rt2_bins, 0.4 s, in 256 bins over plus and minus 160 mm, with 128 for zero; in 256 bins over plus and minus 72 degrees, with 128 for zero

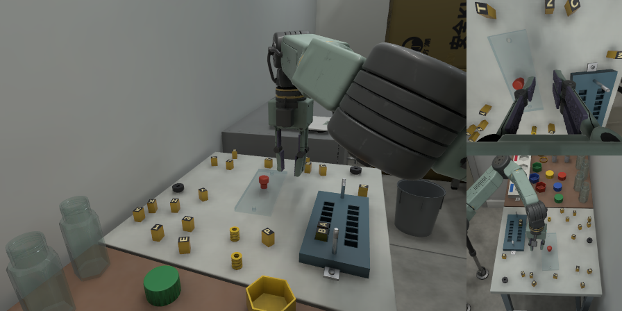R 624 47 71, -1 0 -100, -98 -20 1, 32. Base. Camera 319 585 332, 62 -70 -36, -76 -65 -5

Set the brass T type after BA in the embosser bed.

0 200 68 124 128 128 121 187 128 128 128
